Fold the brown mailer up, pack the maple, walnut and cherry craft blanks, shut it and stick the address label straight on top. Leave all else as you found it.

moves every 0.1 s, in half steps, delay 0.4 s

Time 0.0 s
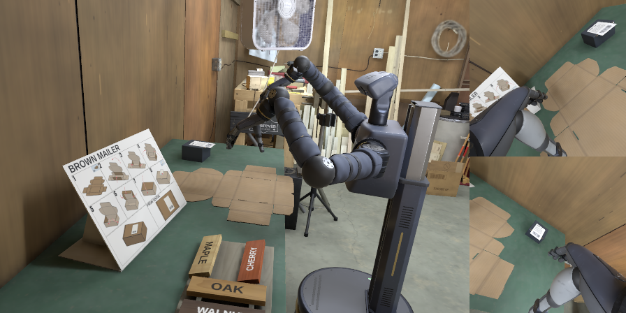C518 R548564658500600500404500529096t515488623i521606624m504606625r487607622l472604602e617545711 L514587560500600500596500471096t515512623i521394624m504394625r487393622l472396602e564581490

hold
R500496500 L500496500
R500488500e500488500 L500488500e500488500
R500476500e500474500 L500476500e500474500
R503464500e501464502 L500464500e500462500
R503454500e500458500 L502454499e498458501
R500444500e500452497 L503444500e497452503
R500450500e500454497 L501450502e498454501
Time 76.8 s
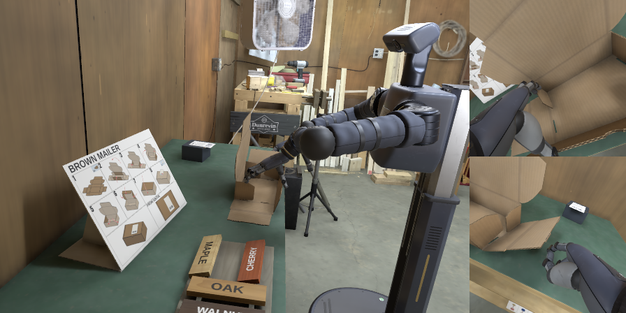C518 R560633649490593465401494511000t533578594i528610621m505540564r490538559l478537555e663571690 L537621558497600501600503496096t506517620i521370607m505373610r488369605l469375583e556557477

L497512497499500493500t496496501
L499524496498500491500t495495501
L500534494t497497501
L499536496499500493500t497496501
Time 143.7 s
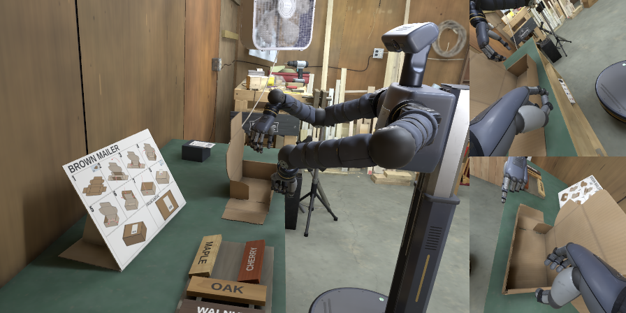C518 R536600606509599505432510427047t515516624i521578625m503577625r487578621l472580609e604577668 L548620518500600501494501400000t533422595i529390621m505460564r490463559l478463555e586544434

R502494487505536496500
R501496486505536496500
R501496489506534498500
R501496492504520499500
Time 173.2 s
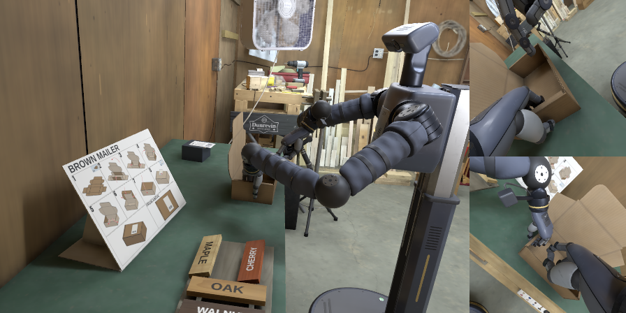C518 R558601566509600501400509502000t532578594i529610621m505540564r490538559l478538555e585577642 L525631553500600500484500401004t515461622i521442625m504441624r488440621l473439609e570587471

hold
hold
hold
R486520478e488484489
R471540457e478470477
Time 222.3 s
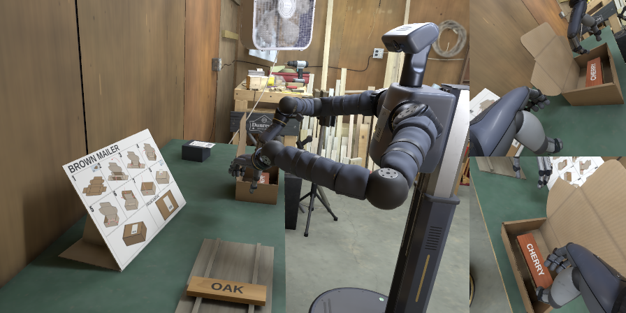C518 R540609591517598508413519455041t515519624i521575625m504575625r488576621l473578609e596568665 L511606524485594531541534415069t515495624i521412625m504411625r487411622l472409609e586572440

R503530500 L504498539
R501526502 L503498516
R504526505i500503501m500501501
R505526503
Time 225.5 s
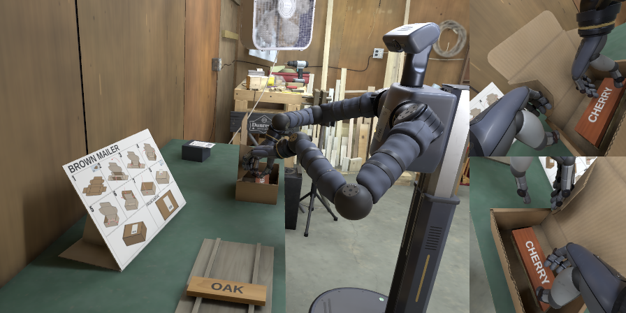C518 R535623591514599507412515454042t515519624i521575625m504576625r488576621l473578609e597574663 L524607558471594519579535449042t515481625i522424626m504425625r487424622l473422609e578591462

Ri500514501 L471502522497482500500m501497500
hold
Ri500513500m500502501 L498504494499506498500m501496501
Ri500512501 L514504480499520498500
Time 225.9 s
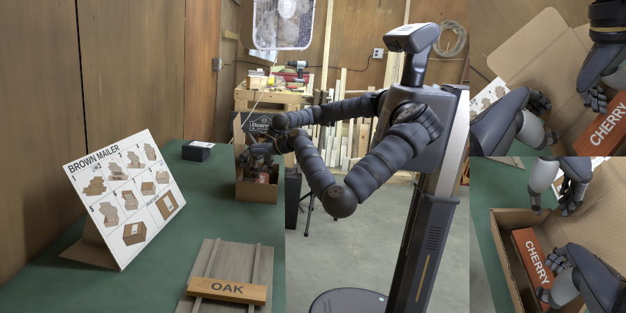C518 R535623591514599507412515454043t515519624i522577625m504576626r488576621l473578609e597574663 L520607564468594513588535467041t515481625i521424626m504427625r487424622l473422609e574596476

L524504466500530500500m500496501
Ri500511501 L524504458500536500500e525468410
Rm500501501 L518506453500540497500
Ri500510500m500501500 L509506450500540497500
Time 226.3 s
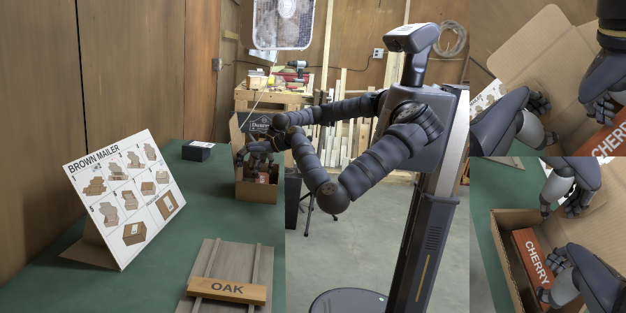C518 R535623591513599506412515454043t515519624i521578625m504576626r488576621l473578609e598574663 L519607565467594512588535468041t515481625i521424626m505425625r487424622l473422609e574595474

L499504443499540498500m499500500
L489502438499538498500m500502500
Ri500510501 L485502449502528499500
Ri500509501m501502500 L488502474502514499500
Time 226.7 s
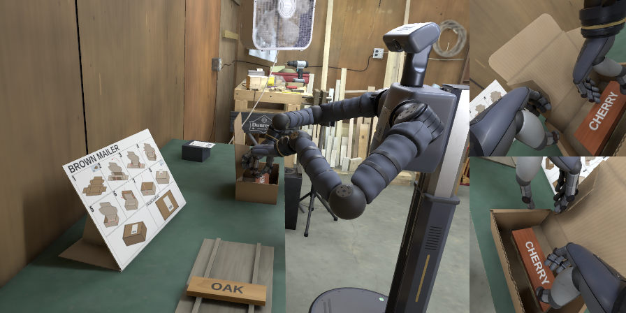C518 R535623591513599506412515454043t515519624i521577626m504576626r488576621l473578609e598574664 L524608556472594520576535445043t515481625i521425626m504423626r487424622l473422609e580587455

hold
hold
Ri500509501
Ri500508502m500500501
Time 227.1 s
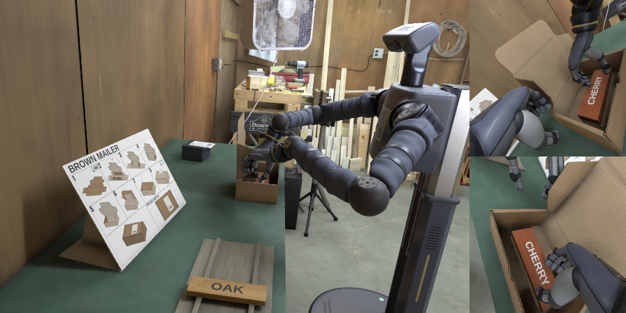C518 R535623591514599506412515454042t515519624i521577625m504575625r488576621l473578609e598574663 L524608545477594526561535429042t515481625i521425626m504424626r487424622l473422609e584577444

hold
L493504501
Ri501508501
Rm499500500
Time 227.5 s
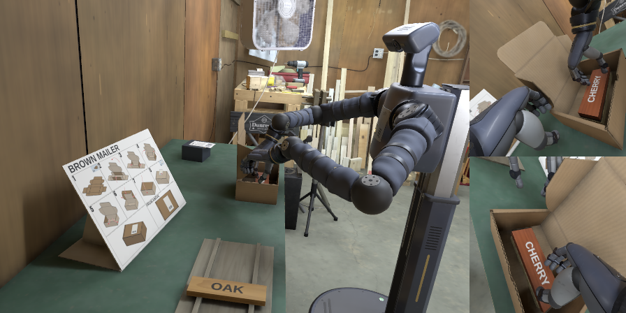C518 R535623590514599506412515454043t515519624i521576625m505576625r488576621l473578609e598574663 L523607545477594526561534429042t515481625i521425626m504424626r487424622l473422609e584577444

L496504501
Rm499500499
R507526505i500508500 L500502500
R516500507 L527500498
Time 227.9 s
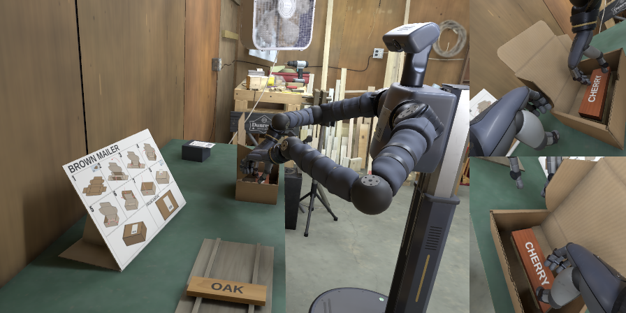C518 R535623590513599506412515454042t515519624i521576626m504576626r488576621l473578609e598574663 L523608545477594526561534429042t515481625i521425626m504424626r487424622l473422609e584577444

R529466509 L557498496
R535430507i501502500 L568494502496498495500
R536408511i500495499 L564490516492496491500
R526424530498496504500i500493499e521460537 L541490541484496485500
R510450552492490509500i500493499 L516492565478494477500
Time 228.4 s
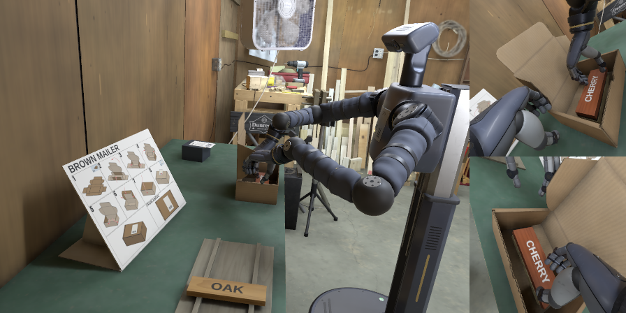C518 R538620592516598507413518454046t515519624i521583626m503576625r488576621l473578609e598572665 L529608545478594526561534429042t515481625i521425626m504424626r487424622l473422609e587577441

R494476579486484515500 L504492578472492474500
R485494600482480518500 L503492580471492472500
R483502609481478521500 L501494578472492474500e423484622
R482504611480478523500 L500500574473492475500
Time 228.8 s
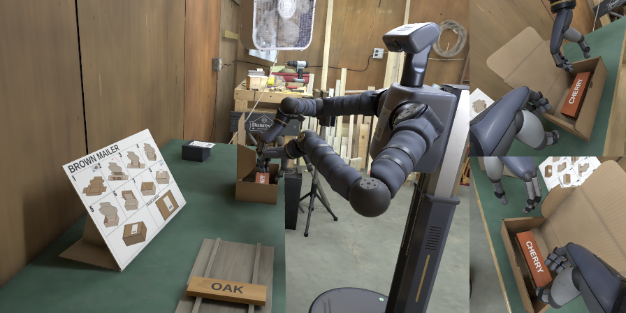C518 R543604597512599506414513451043t515519624i521577625m503576625r488576621l473578609e603565673 L539606552487598515567520428042t515481625i521425626m504424626r487424622l473422609e579580450

R479506610480478523500 L489520557479494481500
R477506612481478524500 L477544541487496488500
R474506604483480523500 L467562523495498494500
R470508591484482522500 L467568507
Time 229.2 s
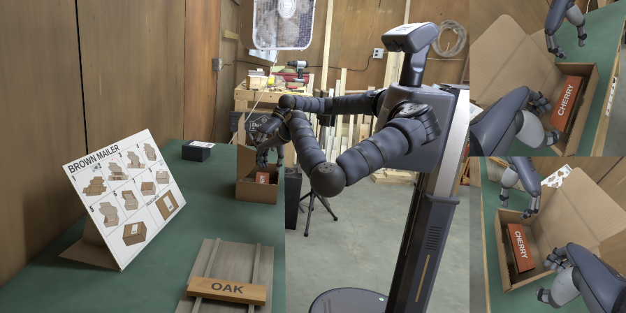C518 R539604619497600493422493438042t515519624i521575625m503576625r488576621l473578609e622565685 L539605568507600494572491431042t515481625i521425626m504424626r487424622l473422609e563578477

R453512559487484516500 L477560501
R434514528492490509500 L492548499
R425514499 L497538500
R431512478501498502500e433508465 L497532497
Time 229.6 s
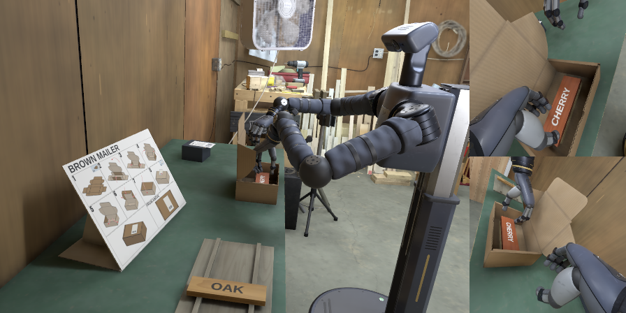C518 R533605641483596478435472429042t515519624i521575625m503576625r488576621l473578609e632568688 L534617574514598488573482434042t515481625i521425626m504424626r487424622l473422609e561581486

R451510455e451502474 L502528496
R472506443
R488504458 Li500495501m499496501
R494502484 L503526495i500494502
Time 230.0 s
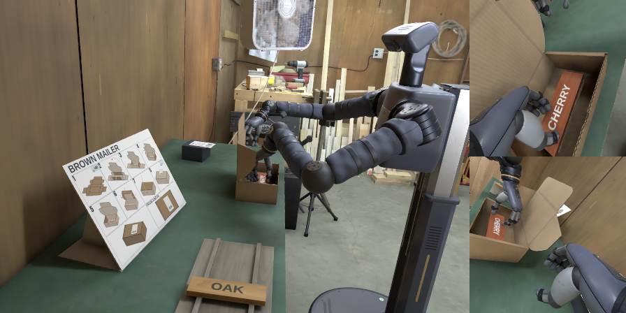C518 R519607643480594473440467428042t515519624i521575625m503576625r488576621l473578609e619572681 L532623574512599490573484433039t515481625i521428625m504427625r487424622l473422609e563584486

Li501493502m499495501
Ri499500501 Li501492502m499494502
R497502500 Li501491502
Li501490502m500494502
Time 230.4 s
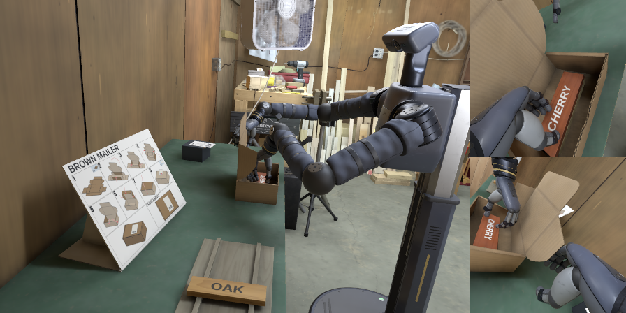C518 R515608635480594474440467427042t515519624i521575625m503576625r488576621l473578609e615573678 L532623575511599491573486433038t515481625i521429624m504428624r487424622l473422609e563585485

hold
R496504501 Li501489501
Li501489501m500494501
Li501488501
R496502501
Li501487502m500494502
R503502500500502500500i501500499
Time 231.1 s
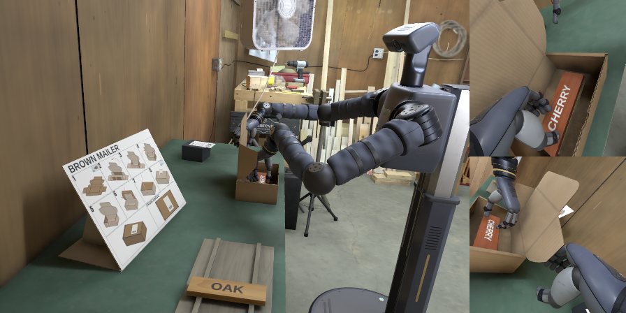C518 R515608635479594474440467427042t515519624i520575626m503576625r488576621l473578609e615573678 L532623574511599491573486433040t515481625i521427625m504425625r487424622l473422609e563585485

R521502497500504500500 Li501487502
R534504494500506500500 Li501486502
R535502491500508500500
R531502487499508498500 L502528496i501485501m499495502
R527502482499506498500
R526502481500506500500
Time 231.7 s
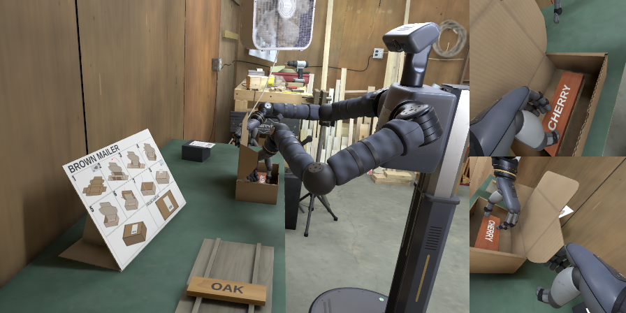C518 R519608634479594475438467429042t515519624i521575625m503576625r488576621l473578609e620573681 L532623574511599491573486433041t515481625i521427625m504425625r487424622l473422609e563585485

R526504478500508500500 Li501484501
R525504473502510499500i500501501
R521502472502512499500 Li501483501
R516502470500514500500
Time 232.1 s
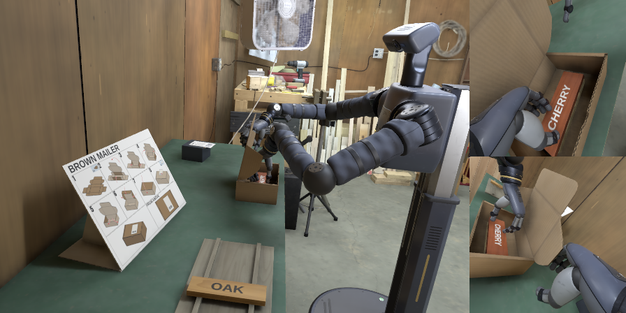C518 R526608631477594475434467432042t515519624i521575625m503576625r488576621l473578609e626571685 L532623574511599491573486433041t515481625i521427625m504424625r487424622l473422609e563585485

R514502467500518500500e509486508 Li501482501m500496502
R508502464500522500500i501501500
R503502461500524500500
R497502460500524500500 Li501481500
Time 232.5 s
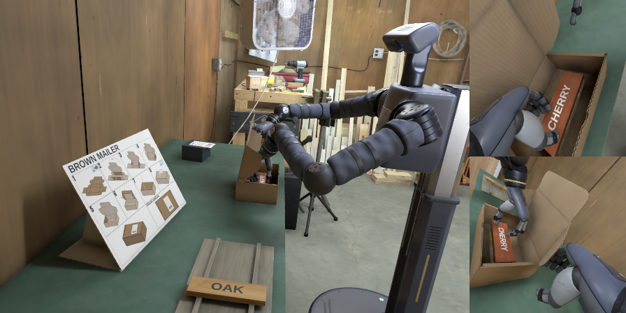C518 R531608626475594478429467438042t515519624i520575626m503576625r488576621l473578609e630569687 L532623574511599491573486433041t515481625i521427625m504424625r487424622l473422609e563585485

R491502462500524500500
R487504464500524500500i501501500 Lm500497502
R481504463502526499500
R476504466502526499500 Lm500498502
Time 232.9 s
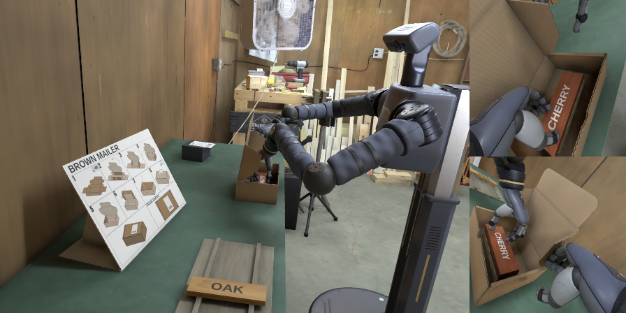C518 R534608618472594483419467451042t515519624i521575626m503576625r488576621l473578609e630570686 L532623574510599491573486433041t515481625i521427626m504424625r487424622l473422609e563585485

R473504468500528500500
R470504471500528500500m501500501 Li501484500m500498501
R467504473503528500500 Li501485500
R463504479503528500500
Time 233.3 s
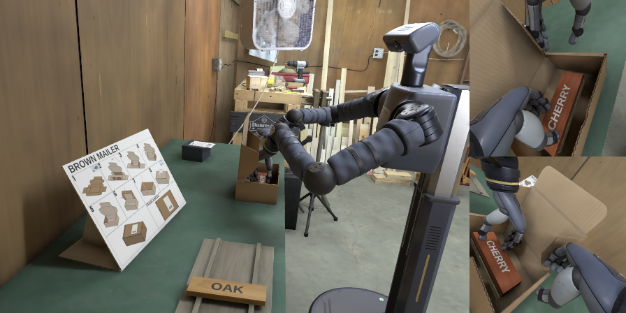C518 R532608611469594488412467467042t515519624i521575626m503575625r488576621l473578609e623578681 L532623574510599491573486433043t515481625i521424625m504424626r487424622l473422609e563585485

R460504481502526499500i500499500m501502500 Li501487501
R465504487502520499500m501503500e463508466
Li500488501m500499501
R497504505502496499500m501504501 Li500489501
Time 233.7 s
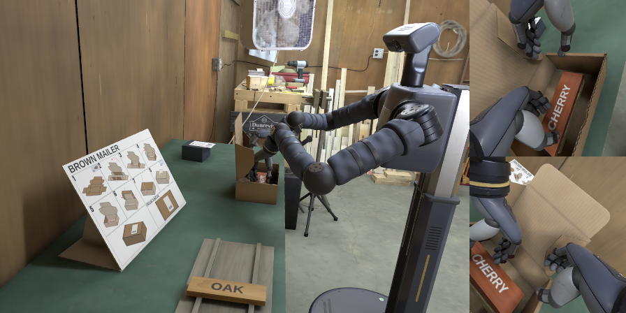C518 R527608605467594495407467485041t515519624i522576626m504573625r488576621l473578609e615585672 L532623574510599491573486433043t515481625i521422625m504424626r487424622l473422609e563585485

R517504517500480500500m500505501
R531504526499470498500 Li500490501
R534504534499464498500
R530504541499460498500 Li500490501m500499500
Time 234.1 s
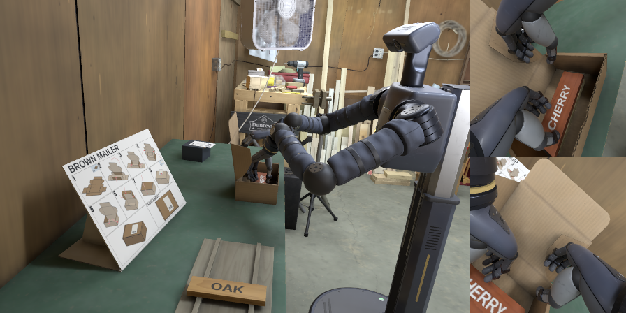C518 R523608603467594499406467496040t515519624i522575626m504573625r488576621l473578609e611586668 L532623574510599491573487433043t515481625i521422625m504424626r487424622l473422609e564585485

R525504547500460497500m500502500 Li500491501
R516504555500462497500
R505504561499464498500m500499500
R499502557497470500500m500498500 Li500491501
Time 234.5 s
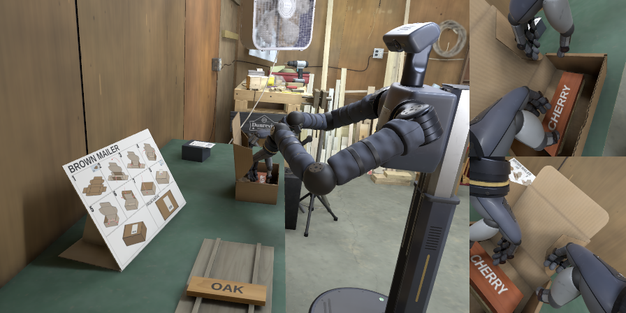C518 R530608608468594491409467474042t515519624i522575626m504576626r488576621l473578609e622579679 L532623574510599491573487433043t515481625i521423626m504425626r487424622l473422609e564585485

R495500534 Li500492501
R494500511 Lm500501500
Li501492501
R494504500500498500500
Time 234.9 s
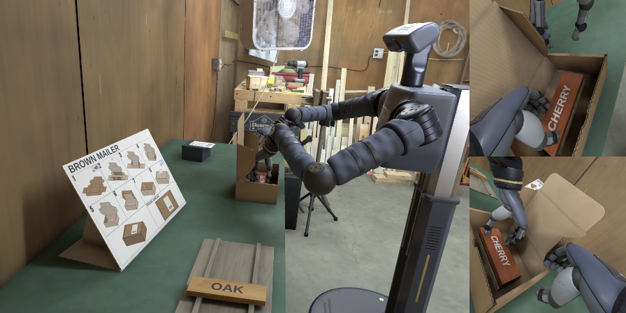C518 R534608619472595483419468451042t515519624i522575626m504577626r488576621l473578609e631568687 L532623575510599492573487433043t515481625i521423626m504424626r487424622l473422609e564585485

R496504501
Li501493501
hold
R498502513t500493501i499507500m500506500r500507500l500507500 L506518492t500494500i500503501m500506500r500505500l500505500
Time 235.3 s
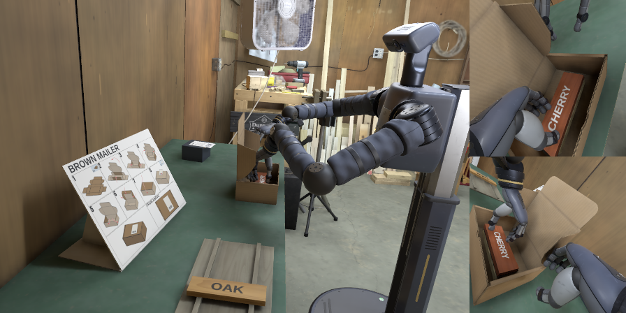C518 R534608621473594481421467448042t515519624i522575626m504576626r488576621l473578609e631567688 L532623575510599492573487433042t515481625i521424626m504425626r487424622l473422609e564585485

R504500541t500485501i499516500m500515500r500515500l501511500 L516488491i500505500
R507500563498502494500t500477501i500523500m500522500r500519501l500520496 L526452493t500494500m500506500r500505500l500505500
R502504561491502487500t500476499i500524499m500523500r500522500l499520493 L531414497t500496500i500509499m500504500r500505500l500505500e479460503
R494510545485500479500t500483497m500517499l499513494 L531398497t500495499i500505499m500502499
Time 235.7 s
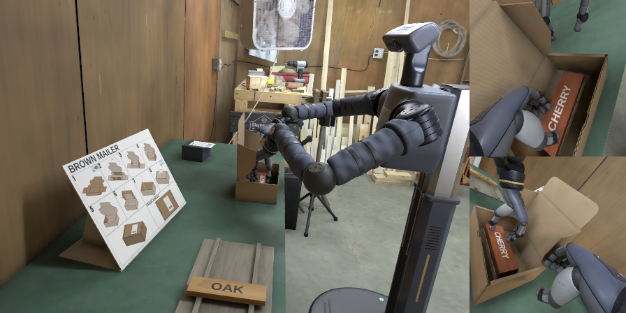C518 R534608621473594481422467447042t515519624i522575626m504576626r488576621l473578609e632567688 L532623574510599492573487433042t515481625i521423626m504425626r487424622l473422609e563585485

R481518524479498473500t500492498r500509499l500507496e470508489 L524394498498496501500t500498500i500503500m500502500r500502500l500501500
R472524508478498471500r500505499 L511394501500490500500i500501500m500501500l500501500
R469526500477500470500i500501500r500503500 L491398508501480502500t500501500
R470526499478500469500 L475400514501470504500
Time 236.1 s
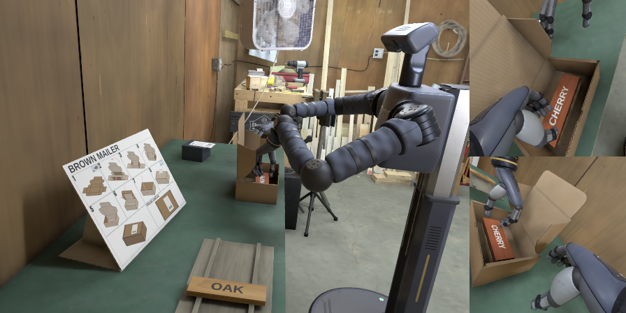C518 R534608633479595477419470449094t515492624i521602625m504601626r487600622l472600604e635565689 L538610573512599489573483433028t515474625i521431626m504432626r487431622l472429609e560578485

R472526501480500470500 L467400517502466506500e477428541
R473526502478500471500 L463402519502464506500e479412534
R472526501478500471500 L462406517502464506500e484396530
R470528496480498470500 L459406517502464506500
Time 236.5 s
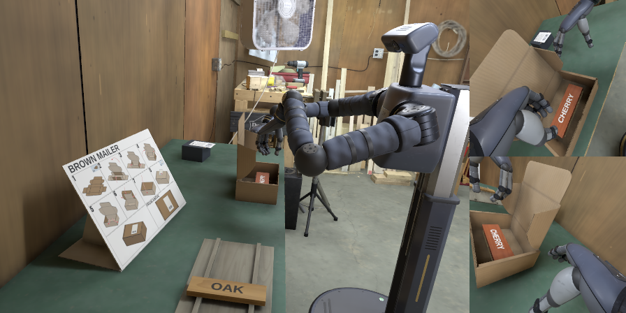C518 R530613634500592461414480453096t515488623i521606624m504607625r487607622l472605602e624569684 L538588574512599491580485442025t515473625i521433625m504433626r487433622l472431609e555567491

R471528488480498470500 L458408518504464507500e499386527
R474528470481500474500 L450422519502468506500e507388523
R480524440488500484500 L438444514502476506500e510418523
R489518423495500491500 L432476513501486504500e508454525
